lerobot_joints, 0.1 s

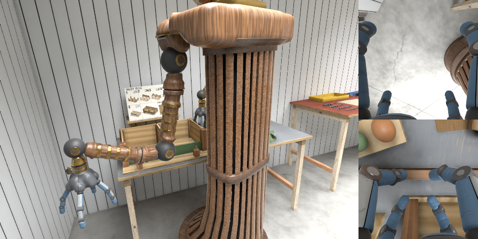R joints 61 88 -133 119 64 -55 -47, 488 -329 95, 0 0 -100, -41 91 0, 65, tips 0 -42 179, 42 0 179, 0 42 179, -42 0 178. L joints 84 6 -4 107 1 -113 73, 160 720 79, 0 0 -100, 89 -45 0, 195, tips 0 110 179, 110 0 179, 0 -110 179, -110 0 179. Torso joints 457. Base. Camera -696 828 683, 76 -58 -30, -62 -78 -7
{"right_j1.pos": 60.6, "right_j2.pos": 88.0, "right_j3.pos": -132.6, "right_j4.pos": 118.6, "right_j5.pos": 64.3, "right_j6.pos": -54.9, "right_j7.pos": -47.0, "right_grip.pos": 33, "right_thumb_x.pos": 0.0, "right_thumb_y.pos": -42.5, "right_thumb_z.pos": 178.6, "right_index_x.pos": 41.9, "right_index_y.pos": -0.2, "right_index_z.pos": 178.9, "right_middle_x.pos": -0.2, "right_middle_y.pos": 42.0, "right_middle_z.pos": 178.9, "right_ring_x.pos": -41.9, "right_ring_y.pos": 0.2, "right_ring_z.pos": 178.4, "left_j1.pos": 84.1, "left_j2.pos": 6.3, "left_j3.pos": -3.6, "left_j4.pos": 107.3, "left_j5.pos": 0.5, "left_j6.pos": -113.5, "left_j7.pos": 72.7, "left_grip.pos": 100, "left_thumb_x.pos": 0.0, "left_thumb_y.pos": 109.7, "left_thumb_z.pos": 178.9, "left_index_x.pos": 109.8, "left_index_y.pos": 0.0, "left_index_z.pos": 178.8, "left_middle_x.pos": 0.0, "left_middle_y.pos": -109.8, "left_middle_z.pos": 178.8, "left_ring_x.pos": -109.8, "left_ring_y.pos": 0.0, "left_ring_z.pos": 178.8, "t1.pos": 457.0, "forward.pos": 0.0, "left.pos": 0.0, "turn_left.pos": 0.0}

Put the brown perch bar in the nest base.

{"right_j1.pos": 60.0, "right_j2.pos": 85.4, "right_j3.pos": -134.0, "right_j4.pos": 116.0, "right_j5.pos": 62.3, "right_j6.pos": -54.2, "right_j7.pos": -47.2, "right_grip.pos": 33, "right_thumb_x.pos": 0.0, "right_thumb_y.pos": -42.6, "right_thumb_z.pos": 178.6, "right_index_x.pos": 41.3, "right_index_y.pos": -0.2, "right_index_z.pos": 178.9, "right_middle_x.pos": -0.2, "right_middle_y.pos": 41.4, "right_middle_z.pos": 178.9, "right_ring_x.pos": -41.3, "right_ring_y.pos": 0.2, "right_ring_z.pos": 178.4, "left_j1.pos": 84.1, "left_j2.pos": 6.3, "left_j3.pos": -3.6, "left_j4.pos": 107.3, "left_j5.pos": 0.5, "left_j6.pos": -113.5, "left_j7.pos": 72.7, "left_grip.pos": 100, "left_thumb_x.pos": 0.0, "left_thumb_y.pos": 109.7, "left_thumb_z.pos": 178.9, "left_index_x.pos": 109.8, "left_index_y.pos": 0.0, "left_index_z.pos": 178.8, "left_middle_x.pos": 0.0, "left_middle_y.pos": -109.8, "left_middle_z.pos": 178.8, "left_ring_x.pos": -109.8, "left_ring_y.pos": 0.0, "left_ring_z.pos": 178.8, "t1.pos": 457.1, "forward.pos": 0.0, "left.pos": 0.1, "turn_left.pos": 0.0}
